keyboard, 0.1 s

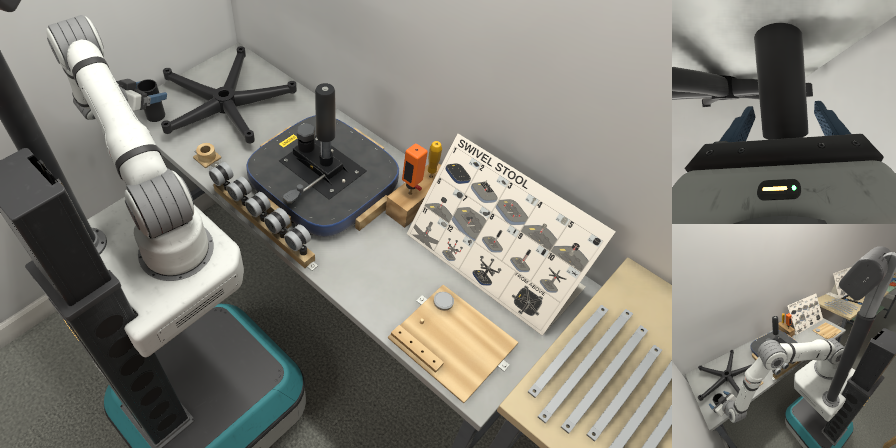R -552 1193 1445, 48 43 76, -85 0 53, 86. Base. Camera 1965, 0 79 62, 100 0 0

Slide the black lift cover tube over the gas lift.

> x40
